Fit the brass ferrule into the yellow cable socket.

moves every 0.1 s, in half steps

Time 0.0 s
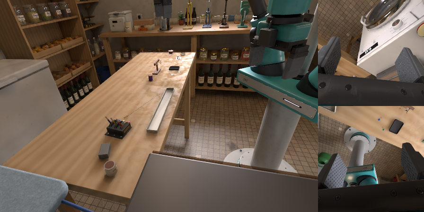C532 R502524484500600500467500594094 L567548361500600500534500406094

L500500500500500500466
L492502502498506499500
L477506507493516496500
L465510511490524494500
L459510512488530493500
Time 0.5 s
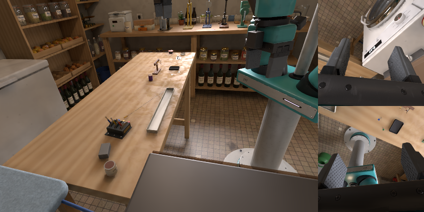C532 R502524484500600500467500594094 L562549362503600494521494402062

L455512512489532491500
L452512512489532491500
L452512512486534492500
L451512514486534492500
L452514512488534493500
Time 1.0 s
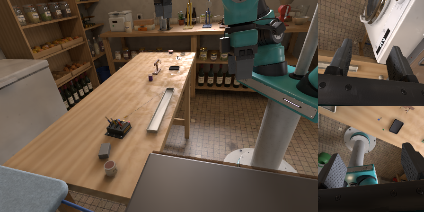C532 R502524484500600500467500594094 L549552366508598481488482402060

L452514512488534493500
L451512514486532492500
L451512514486532492500
L449512513488534493500
L449514513488534493500
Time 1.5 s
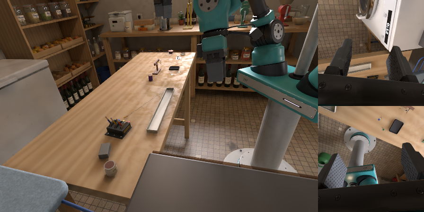C532 R502524484500600500467500594094 L537555370507595469460474412060

L451514514486534492500
L451514514486532492500
L449514513488534493500
L449514513488534493500
L451514514486532492500
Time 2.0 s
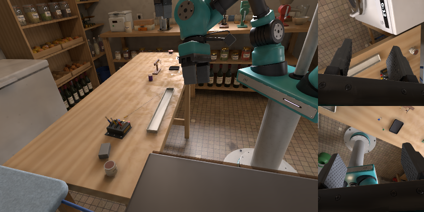C532 R502524484500600500467500594094 L522559374502589454430469436060

L448516515486534492500
L449516513488534493500
L447516514488532493500
L447516516488534493500
L448516515488534493500
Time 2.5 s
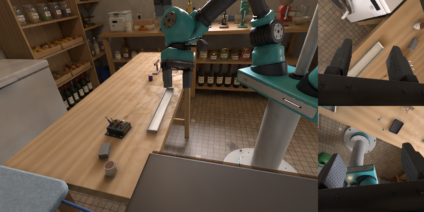C532 R502524484500600500467500594094 L507564378493583445412469465060

L448516515486532492500
L447518516486532492500
L446518515488534493500
L446518515488534493500
L446520515488534493500
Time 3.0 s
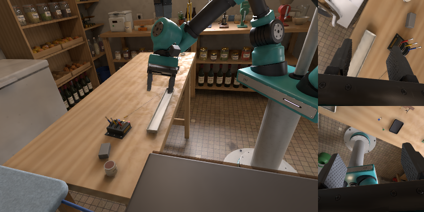C532 R502524484500600500467500594094 L492569382481577439403475498060

L444520517488534493500
L446522515488534493500
L444522517488534493500
L444524517488534493500
L443524519488532493500
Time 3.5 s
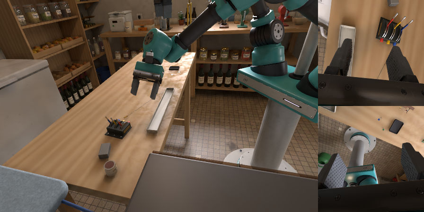C532 R502524484500600500467500594094 L477575387468572439406484531060

L441526519485534493500
L441528519485534493500
L443530519488532493500
L443532519490532494500
L449530518490528494500
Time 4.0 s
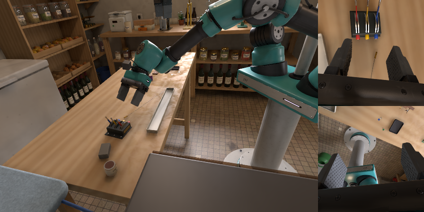C532 R502524484500600500467500594094 L461583392455568442419497559060

L458526514492522495500
L473516509495514497500
L489508503
hold
hold
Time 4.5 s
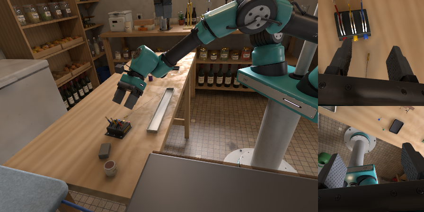C532 R502524484500600500467500594094 L457586394452567444424501565060

L500502500502502501462
L499522502
L499542502500502500500
L499548502
L499538502
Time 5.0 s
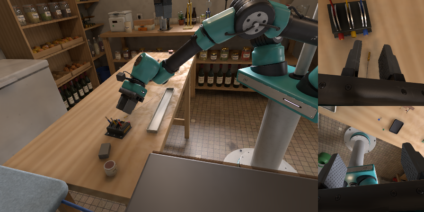C532 R502524484500600500467500594094 L457593394451567445425500567031

L499532502
L500520500
hold
L500504500
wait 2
L500502500500500500478
hold
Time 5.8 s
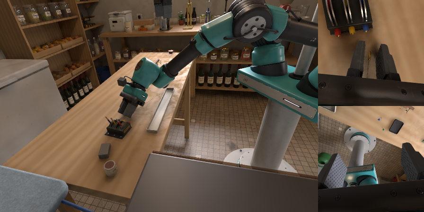C532 R502524484500600500467500594094 L457598394450567445425500567021

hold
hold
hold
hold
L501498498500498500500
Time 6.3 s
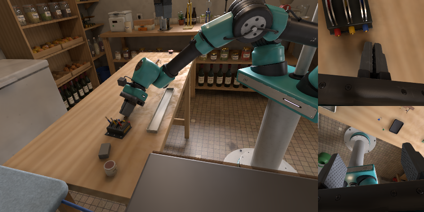C532 R502524484500600500467500594094 L457598395450567445425500567002

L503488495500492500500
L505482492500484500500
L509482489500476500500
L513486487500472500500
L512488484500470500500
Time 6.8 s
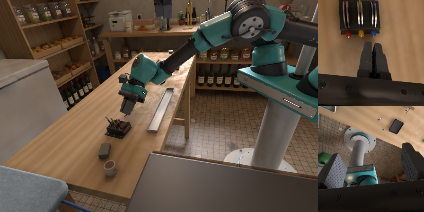C532 R502524484500600500467500594094 L459594392460567438415499553003

L509494482498472499500
L505500484498478499500
L503504488500486500500
hold
hold
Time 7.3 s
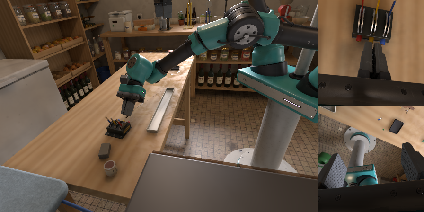C532 R502524484500600500467500594094 L460594389471567432408500538002

L500500500
hold
L498500496
L496504491
L496504488
L497502489
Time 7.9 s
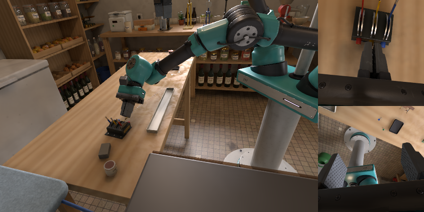C532 R502524484500600500467500594094 L460594387471567432408500538002

L496500491
L497500493
L498500496
L499498494
L497500493
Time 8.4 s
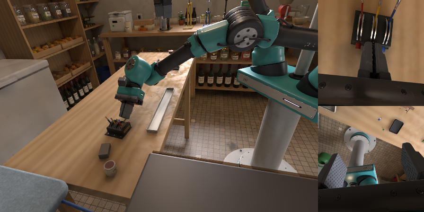C532 R502524484500600500467500594094 L459594385471567432408500539002

L497500493
L497498493
L496498491
L496498491
L496498488
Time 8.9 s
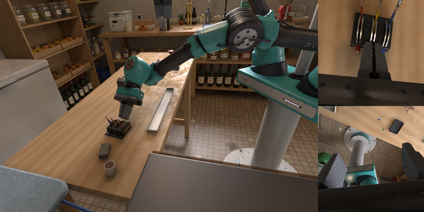C532 R502524484500600500467500594094 L458594384471568432408500539002

hold
hold
hold
L501498498
L502498501
hold
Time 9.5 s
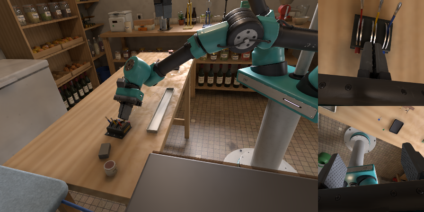C532 R502524484500600500467500594094 L458594383471567432408499539002

hold
L502498501498498499517
hold
L502498501500500500500
L500500500
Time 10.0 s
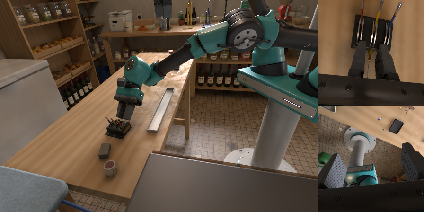C532 R502524484500600500467500594094 L458594384472567431408500538019

hold
hold
L502492501
L504476505
L507454511
L513436517
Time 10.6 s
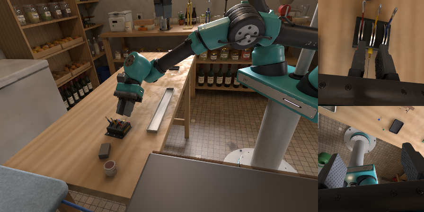C532 R502524484500600500467500594094 L459589385471567432408500538019

L517430518
L519438514
L514458511
L507480504
hold
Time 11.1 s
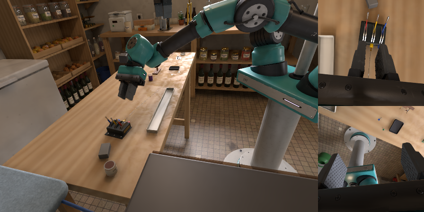C532 R502524484500600500467500594094 L463576388471567432408500538019

hold
hold
hold
hold
hold
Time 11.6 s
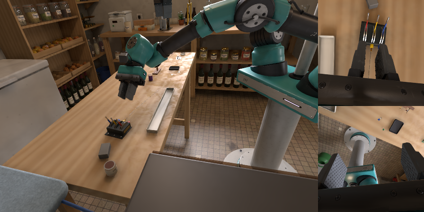C532 R502524484500600500467500594094 L463575388471567432408500538019

hold
hold
hold
hold
hold
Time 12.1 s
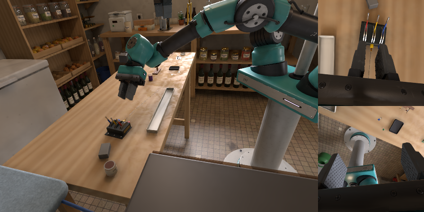C532 R502524484500600500467500594094 L463575388471567432408500538019

done
